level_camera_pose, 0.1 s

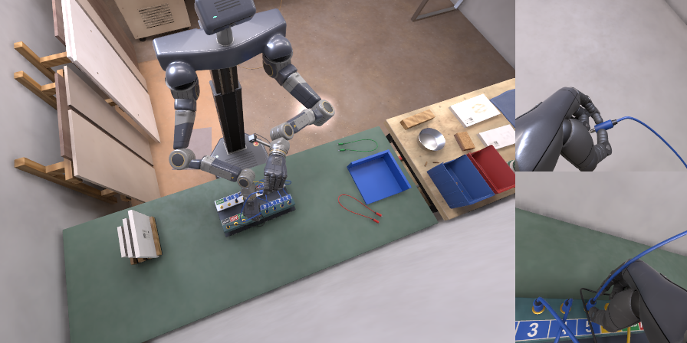R 19 1155 205, 22 97 -2, -4 -1 -100, 11, tips 15 28 125, 15 65 126, 7 43 74, -9 40 66, -22 39 59. L 36 785 208, -20 56 -80, 7 83 56, 2, tips 18 -34 106, 18 -57 108, 7 -46 62, -10 -43 55, -22 -42 51. Base. Camera 2131, 1 94 35, 100 -1 0
R505789301522597498496499400011t500500500i500500500m500500500r500500500l500500500 L509696302480556420507583556002t500500500i500500500m500500500r500500500l500500500 B500500500

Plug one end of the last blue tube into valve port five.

R506789302520598499496499400011t500500499m500500499l500500499 L509696302480556420507583556000t501493497i502507496l501500500
